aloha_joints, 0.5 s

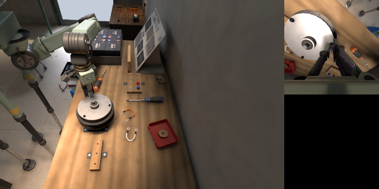R joints -21 106 69 113 67 102 56, 542 -260 118, 0 0 -100, -44 90 0, 8. Torso joints 596. Camera 649 -766 636, 18 66 -73, 98 -19 7
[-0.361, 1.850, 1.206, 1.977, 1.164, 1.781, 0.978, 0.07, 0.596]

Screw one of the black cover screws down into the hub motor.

[-0.338, 1.846, 1.205, 1.971, 1.171, 1.784, 2.158, 0.05, 0.596]
